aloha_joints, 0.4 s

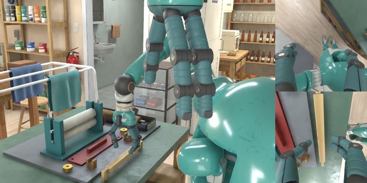R joints 69 125 -81 140 -85 60 76, 229 -423 933, 0 0 -100, -71 70 0, 51, tips 0 -35 146, 12 34 147, -12 34 147. L joints 143 73 -79 96 -44 115 -25, 316 195 1325, 0 0 -100, 0 -100 0, 126, tips 0 75 145, 12 -74 147, -12 -74 147. Torso joints 476. Base. Camera 449 521 1416, -26 -93 -27, -96 27 1
[2.492, 1.275, -1.386, 1.682, -0.763, 2.010, -0.437, 1.00, 0.000, 0.075, 0.145, 0.012, -0.074, 0.147, -0.012, -0.074, 0.147, 1.208, 2.179, -1.421, 2.443, -1.485, 1.055, 1.326, 0.41, 0.000, -0.035, 0.146, 0.012, 0.034, 0.147, -0.012, 0.034, 0.147, 0.476, 0.000, 0.000, 0.000]

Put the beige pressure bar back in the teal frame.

[2.492, 1.275, -1.386, 1.682, -0.764, 2.010, -0.437, 1.00, 0.000, 0.075, 0.145, 0.012, -0.074, 0.147, -0.012, -0.074, 0.147, 1.188, 2.170, -1.440, 2.445, -1.516, 1.026, 1.327, 0.33, 0.000, -0.030, 0.146, 0.012, 0.029, 0.147, -0.012, 0.029, 0.147, 0.476, 0.000, 0.000, 0.000]
